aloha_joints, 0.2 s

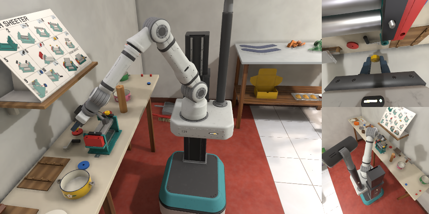R joints 48 26 108 -71 27 -78, 406 -526 125, 5 -69 -72, 100 3 4, 25. Torso joints 399. Base. Camera 1151 75 713, -84 -20 -51, -20 98 -6
[0.837, 0.446, 1.886, -1.241, 0.467, -1.367, 0.23, 0.399, 0.000, 0.000, 0.000]

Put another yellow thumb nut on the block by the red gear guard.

[0.773, 0.317, 1.962, -1.014, 0.490, -1.624, 0.13, 0.399, 0.000, 0.000, 0.000]
